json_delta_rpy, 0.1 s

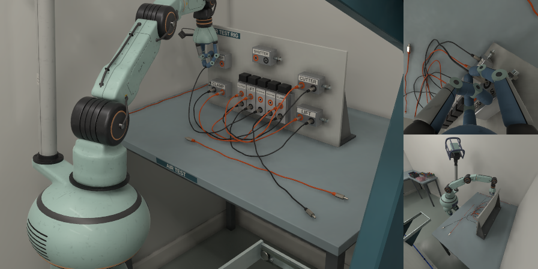R 590 260 197, 2 0 -100, 100 4 2, 14, tips 0 28 101, 9 0 142, -8 0 143. Base. Camera -644 -1114 778, 59 68 -43, 74 -67 -4

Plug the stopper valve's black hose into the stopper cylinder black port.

{"arm": {"position": {"x": 0.7, "y": 0.2, "z": 0.8}, "rotation": {"roll": 0.1, "pitch": -1.9, "yaw": 0.0}, "grip": 0.00}}
